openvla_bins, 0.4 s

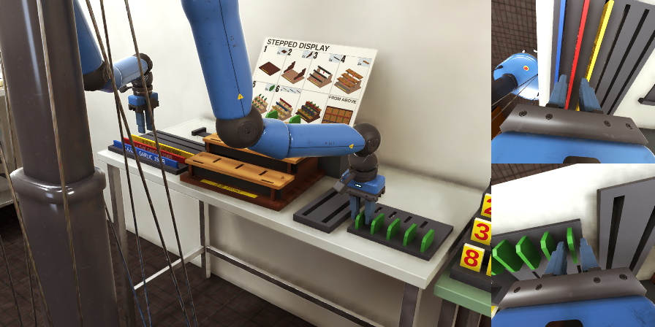R 300 134 1225, 11 86 51, -78 -24 58, 28. L -348 -123 1666, 0 92 39, 63 -30 71, 27. Base. Camera 636, 0 -92 -39

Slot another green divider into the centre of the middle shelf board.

128 128 128 128 128 128 0 128 128 128 128 128 128 72 128 128 128
